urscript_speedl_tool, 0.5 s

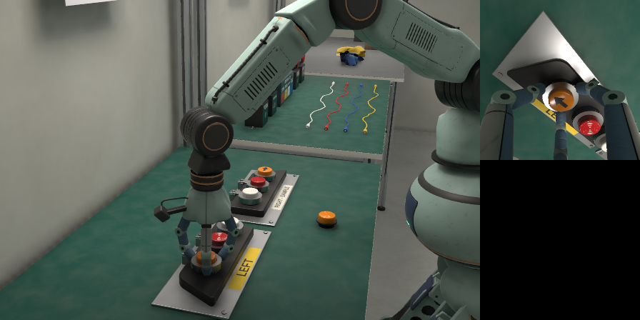R -54 520 880, 0 100 0, -2 0 100, 52, tips 0 -34 146, 31 18 147, -27 18 146. Base. Camera 1368, 1 34 94, 100 -1 0

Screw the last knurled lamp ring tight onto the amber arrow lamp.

speedl(in_tool([0.000, 0.000, 0.001, 0.00, 0.00, 1.58]), a=5)
rq_move(188)
set_thumb([0.000, 0.000, 0.000])
set_index([-0.003, 0.002, -0.001])
set_middle([-0.001, -0.002, 0.002])
set_base([0.000, 0.000, 0.000])
